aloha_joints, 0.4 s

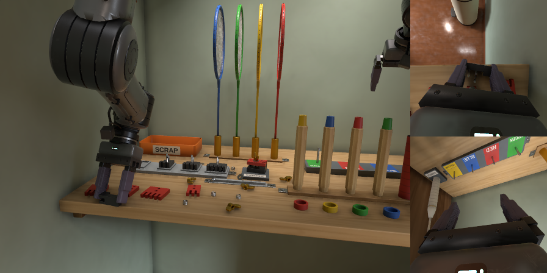R joints -2 18 0 123 -69 -79 88, 460 -256 268, 57 -8 -82, 16 99 2, 94. L joints -21 9 11 92 22 -98 -43, 180 419 19, -44 8 -90, 18 98 0, 52. Torso joints 533. Base. Camera -450 80 318, 96 18 -22, 19 -98 1
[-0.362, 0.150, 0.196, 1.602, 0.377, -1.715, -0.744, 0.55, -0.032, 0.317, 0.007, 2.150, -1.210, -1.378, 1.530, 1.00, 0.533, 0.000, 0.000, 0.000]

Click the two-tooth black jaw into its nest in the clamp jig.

[-0.368, 0.116, 0.283, 1.628, 0.098, -1.720, -0.549, 0.45, -0.032, 0.309, 0.013, 2.150, -1.216, -1.381, 1.527, 1.00, 0.533, 0.000, 0.000, 0.000]
